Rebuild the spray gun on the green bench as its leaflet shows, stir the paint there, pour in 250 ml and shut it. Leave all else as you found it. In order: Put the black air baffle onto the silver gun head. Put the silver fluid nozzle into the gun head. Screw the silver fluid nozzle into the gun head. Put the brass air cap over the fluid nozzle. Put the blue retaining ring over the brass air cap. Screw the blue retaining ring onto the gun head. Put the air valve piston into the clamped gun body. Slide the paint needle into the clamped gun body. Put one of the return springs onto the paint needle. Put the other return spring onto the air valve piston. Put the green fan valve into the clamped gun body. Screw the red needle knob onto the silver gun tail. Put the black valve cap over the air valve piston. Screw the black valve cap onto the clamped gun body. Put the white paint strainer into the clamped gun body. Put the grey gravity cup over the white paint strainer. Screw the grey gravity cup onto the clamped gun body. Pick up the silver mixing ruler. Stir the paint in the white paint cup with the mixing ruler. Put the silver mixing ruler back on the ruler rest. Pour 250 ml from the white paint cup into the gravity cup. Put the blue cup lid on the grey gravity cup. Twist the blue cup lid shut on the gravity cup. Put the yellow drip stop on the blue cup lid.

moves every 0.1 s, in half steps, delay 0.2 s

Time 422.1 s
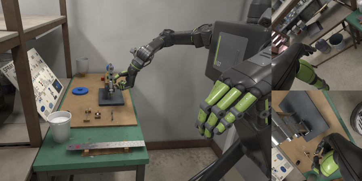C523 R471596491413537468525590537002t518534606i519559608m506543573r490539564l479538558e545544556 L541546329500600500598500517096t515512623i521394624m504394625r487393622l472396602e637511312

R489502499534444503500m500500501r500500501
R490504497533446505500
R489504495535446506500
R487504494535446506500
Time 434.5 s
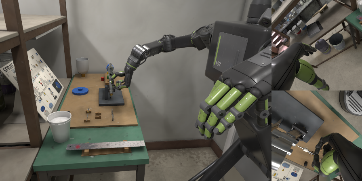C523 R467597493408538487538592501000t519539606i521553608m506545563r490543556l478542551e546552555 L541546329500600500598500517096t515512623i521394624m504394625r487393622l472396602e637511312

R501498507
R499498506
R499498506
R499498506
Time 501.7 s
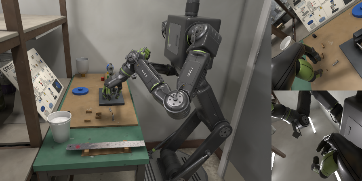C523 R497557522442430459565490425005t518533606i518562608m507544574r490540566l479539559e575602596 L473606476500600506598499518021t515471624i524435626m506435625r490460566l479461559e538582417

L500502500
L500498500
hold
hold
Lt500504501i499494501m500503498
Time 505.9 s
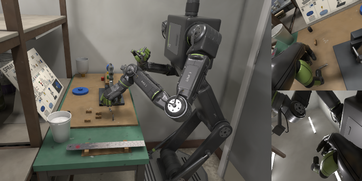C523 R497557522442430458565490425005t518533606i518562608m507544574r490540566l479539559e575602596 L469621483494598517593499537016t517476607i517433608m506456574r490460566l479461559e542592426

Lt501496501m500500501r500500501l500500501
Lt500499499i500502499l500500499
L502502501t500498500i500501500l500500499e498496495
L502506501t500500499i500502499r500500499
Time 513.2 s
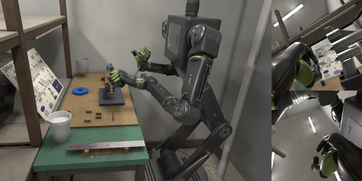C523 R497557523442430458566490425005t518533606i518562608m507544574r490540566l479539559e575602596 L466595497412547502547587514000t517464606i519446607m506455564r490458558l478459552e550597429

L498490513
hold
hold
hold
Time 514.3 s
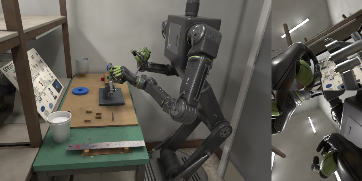C523 R497557523442430459565490425005t518533606i518562608m507544574r490540566l479539559e575602596 L466588501405530502530595508000t517464606i519446607m506455564r490458558l478459552e549597431

L501500503
L502500505
L504500506
L504500506
L504500506
L501498507
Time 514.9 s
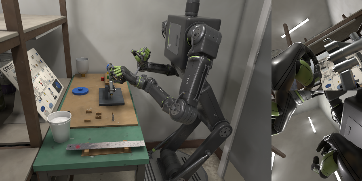C523 R497557523442430459565490425005t518533606i518562608m507544574r490540566l479539559e575602596 L466588502405530502530595508000t517464606i519446607m506455564r490458558l478459552e549598432

hold
L500498504
hold
hold
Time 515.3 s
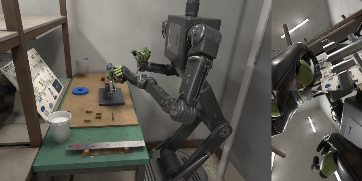C523 R497557523442430459565490425005t518533606i518562608m507544574r490540566l479539559e575602596 L467588503405530502530595508000t517464606i519446607m506455564r490458558l478459552e548598433

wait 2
L499500502
L498500504497498501500
hold
L501500503
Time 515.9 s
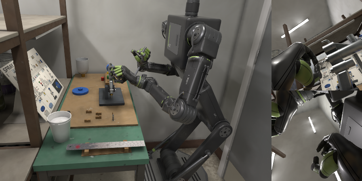C523 R497557523442430459565490425005t518533606i518562608m507544574r490540566l479539559e575602596 L467588503405530502530595508000t517464606i519446607m506455564r490458558l478459552e548598433

L501500503
L500500504
hold
L499498502
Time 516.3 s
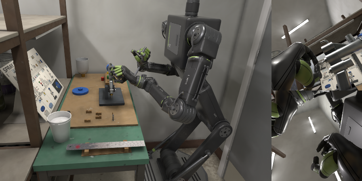C523 R497557523442430459565490425005t518533606i518562608m507544574r490540566l479539559e575602596 L467588504404530501530595507000t517464606i519446607m506455564r490458558l478459552e548599434

L498498504
hold
L501498503
L501498503
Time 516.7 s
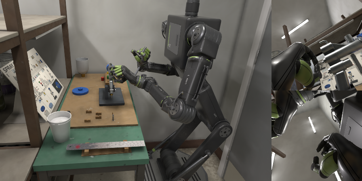C523 R497557523442430459565490425005t518533606i518562608m507544574r490540566l479539559e575602596 L466589505404530501530595507000t517464606i519446607m506455564r490458558l478459552e548599435

L500498504
hold
L499500502
L499500502
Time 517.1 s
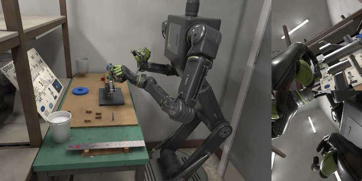C523 R497557523442430459565490425005t518533606i518562608m507544574r490540566l479539559e575602596 L466588506404530501530595508000t517464606i519446607m506455564r490458558l478459552e548599436

L500498504
L499498506
L498500508
L498498508
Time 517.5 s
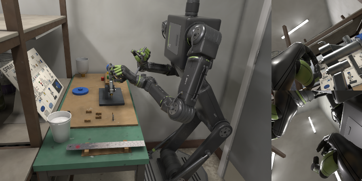C523 R497557523442430459565490425005t518533606i518562608m507544574r490540566l479539559e575602596 L466589506404530501530595508000t517464606i519446607m506455564r490458558l478459552e547600436

L499498506
L500498504
hold
hold
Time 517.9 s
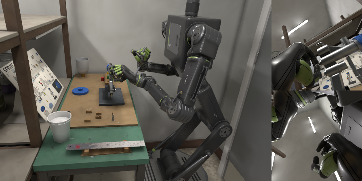C523 R497557523442430459565490425005t518533606i518562608m507544574r490540566l479539559e575602596 L466588508404530501530595508000t517464606i519446607m506455564r490458558l478459552e547600438

hold
L501500498t500498499i500502499
Lt499500500i500501500
L500500500t500502500i500498500
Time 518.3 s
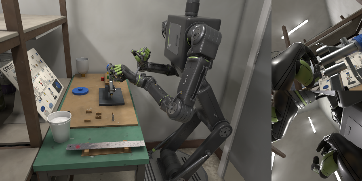C523 R497557523442430459565490425005t518533606i518562608m507544574r490540566l479539559e575602596 L466588508404530501530595508000t517464606i519446607m506455564r490458558l478459552e547600438

Lt500505500i499495500
hold
Lt500501500i499495500m500500502r500501502l500500502
Lm500500506r501503503l500500503
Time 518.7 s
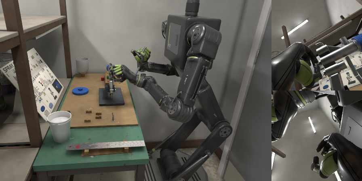C523 R497557523442430459565490425005t518533606i518562608m507544574r490540566l479539559e575602596 L466589508404530501530595507002t517467606i519444608m506455564r490458558l478459552e547600438

Lm500501507r500501506l501502505
Li500499500m500501506l500501503
Lr500499503
L501500494t500500501m500500502r500500502l500500502
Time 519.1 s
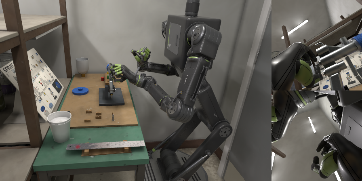C523 R497557523442430459565490425005t518533606i518562608m507544574r490540566l479539559e575602596 L466589508404530501530595507005t517468606i518439608m506456570r490460561l478459556e547600438

L504500484m500500502r500500502
L505500476
L506504474r500500501l501501501
L508510479
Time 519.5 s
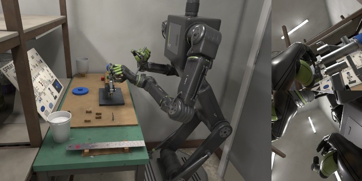C523 R497557523442430459566490425005t518533606i518562608m507544574r490540566l479539559e575602596 L466589507404530501530595507005t517468606i518438608m506457573r490460565l478460559e547600437

L508518493
L506518501e499500497
L502510505
L498504504
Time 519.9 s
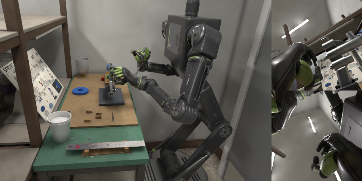C523 R497557522442430458566490425005t518533606i518562608m507544574r490540566l479539559e575602596 L467590503405530501530595508005t517468607i518438608m506457574r490460566l479461560e550599433

hold
hold
hold
L501500503
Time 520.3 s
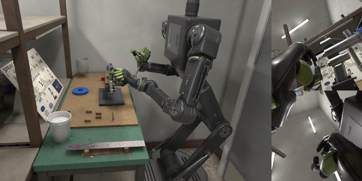C523 R497557523442430459566490425005t518533606i518562608m507544574r490540566l479539559e575603596 L468593503405530501530595508005t517468607i518438608m506457574r490460566l479461560e549599434

L500502504
L502502505
L500500504
L499498506
L499498506
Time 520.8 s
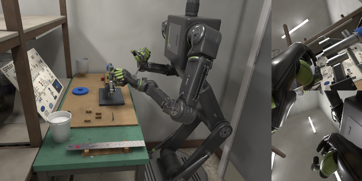C523 R497557523442430459566490425005t518533606i518562608m507544574r490540566l479539559e575603596 L468593504405530501530595508005t517468607i518438608m506457574r490460566l479461560e549599435

L499498506
L500498504
L500498504
L500498504
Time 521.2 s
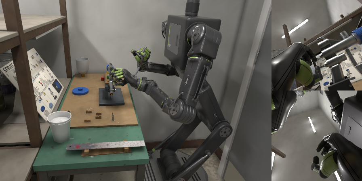C523 R497557523442430459565490425005t518533606i518562608m507544574r490540566l479539559e575603596 L468593506405530501530595508005t517468607i518438608m506457574r490460566l479461560e549600436

L499498506
L497498505
L498498504
L499498502
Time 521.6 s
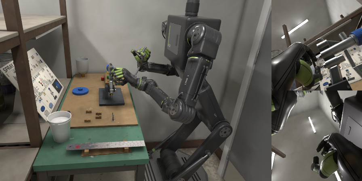C523 R497557523442430459565490425005t518533606i518562608m507544574r490540566l479539559e575603596 L468593507405530501530595508005t517468607i518438608m506457574r490460566l479461560e548600437

L501498503
hold
L501500503
L498500504
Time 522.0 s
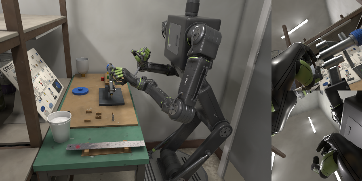C523 R497557523442430459565490425005t518533606i518562608m507544574r490540566l479539559e575603596 L467593507404530501530595507005t517468607i518438608m506457574r490460566l479461560e548600438

hold
L499498502
L501498503
L501498503
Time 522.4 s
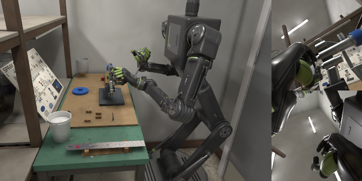C523 R497557523442430459565490425005t518533606i518562608m507544574r490540566l479539559e575603596 L467593508405530501530595508005t517468607i518438608m506457574r490460566l479461560e548601438

hold
hold
hold
hold
